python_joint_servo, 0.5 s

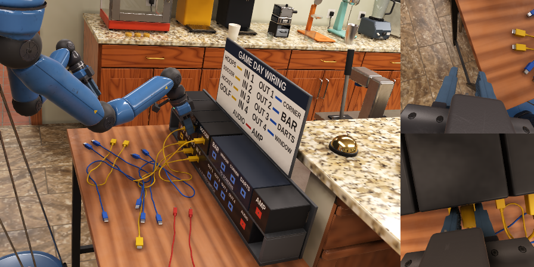R joints -30 39 69 -13 -87 28, 669 66 937, 42 -1 -91, 0 -100 1, 27. L joints 57 2 118 40 -112 -65, 383 440 922, 52 -29 -81, -46 -89 2, 34. Torso joints 668. Base. Camera 75 -1300 1662, 38 81 -44, 92 -36 14
right.servo_j([-0.520, 0.683, 1.210, -0.220, -1.516, 0.490])
right.gripper.move(0.027)
left.servo_j([0.994, 0.042, 2.067, 0.691, -1.958, -1.140])
left.gripper.move(0.034)
torso.move(0.668)
base.move(0.000, 0.000, 0.000)

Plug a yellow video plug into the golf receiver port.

right.servo_j([-0.533, 0.652, 1.290, -0.232, -1.550, 0.491])
left.servo_j([0.992, 0.042, 2.065, 0.690, -1.957, -1.140])
